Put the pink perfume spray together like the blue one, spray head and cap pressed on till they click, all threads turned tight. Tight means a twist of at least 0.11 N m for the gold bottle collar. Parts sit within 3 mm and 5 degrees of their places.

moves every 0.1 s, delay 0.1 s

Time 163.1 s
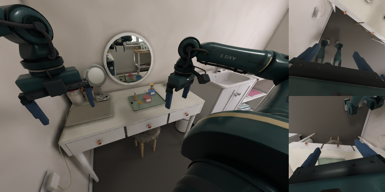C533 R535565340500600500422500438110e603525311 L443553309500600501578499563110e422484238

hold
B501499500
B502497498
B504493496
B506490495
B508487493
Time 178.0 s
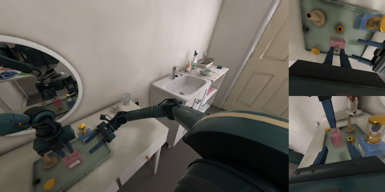C533 R428622322429530436433500574061e534576340 L414612309500600500576500565020e393524246

L482501522500485500500
L481521523500484500500e509520517
L484535518500484500500
L491539511500484501500e506531513
L496536504500486501500e502529506
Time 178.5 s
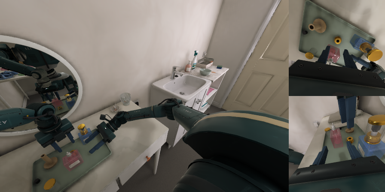C533 R428622322429530436433500575061e534576340 L405617319500600500555500584043e397531252

L499527501501490500500
L500516500501495500500
L500507500
hold
L500500500500500500500
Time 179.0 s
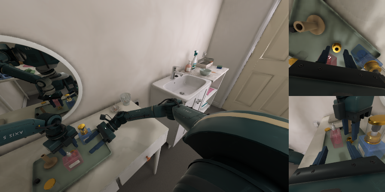C533 R428622322429530436433500574061e534576340 L404629320500600500541500591043e398541254

hold
hold
L500505500
L501510500
L501512499
L500510499
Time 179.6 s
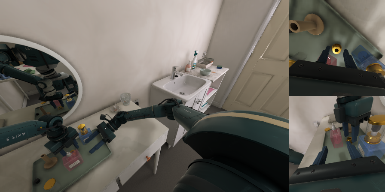C533 R428622322429530436433500574061e534576340 L405632320500600500541500591043e398542254

L500506500
hold
L500500500
L500500500500500500460
L499500500500500500460
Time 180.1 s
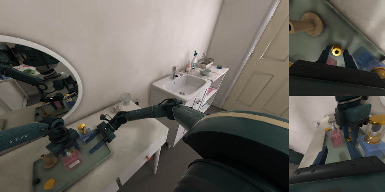C533 R428622322429530436433500574061e534576340 L405634320500600500541500591043e398544255

L500501500500500500460
hold
hold
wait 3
L500495500500497500500
L500489500500494500500
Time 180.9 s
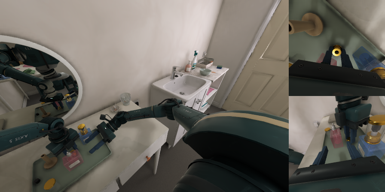C533 R428622322429530436433500574061e534576340 L404634320500600500541500591027e398544255

L499481500500490500500
R499500499 L500474500500487500500
R494502495 L500470500500484500500
R488505489 L500469500500483500500
R483507485e483504496 L500470499499483500500
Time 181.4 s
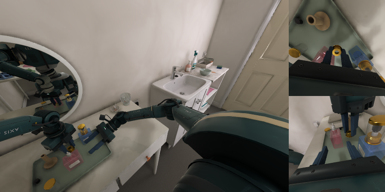C533 R426622321429530436433500574061e533576339 L404623320500600500521500598027e397536253

R480508482e479504495 L502473497499483500500
R482508484 L503477495500483500500
R486506488500500500460 L504480492500483500500
R492503494500500500460 L506483489500483500500e499480492
R498501498501500500460 L508487486500484500500
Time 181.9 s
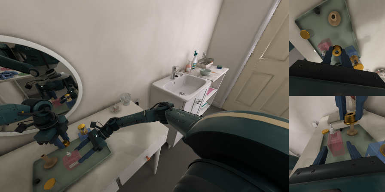C533 R417626313429530436433500574058e524579336 L406609318500600500488500599027e396526249

R501500499501500500460 L509492483500485500500
R500500500500500500490 L509497481499485500500e494490488
R500500500500500500490 L508500485499489500500e493497490
R500500500500500500490 L506501490500493500500e494501493
L504501495
